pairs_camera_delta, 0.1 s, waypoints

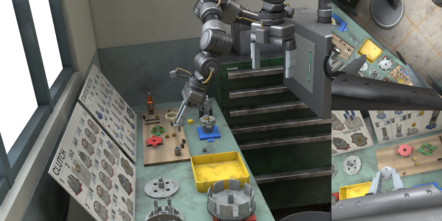R 49 28 1339, -41 85 32, -7 -38 92, 27. L 286 -114 1050, 10 92 39, 52 28 -80, 110. Base. Camera 1490, -10 -92 -39

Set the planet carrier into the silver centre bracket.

R: position x=+51 y=-83 z=+49 rotation rx=+0.4 ry=+0.1 rz=+0.0 grip=-27 | L: position x=+0 y=-1 z=+1 rotation rx=-0.3 ry=+0.1 rz=+0.1 | base forward=+0 left=+0 turn_left=+0.0
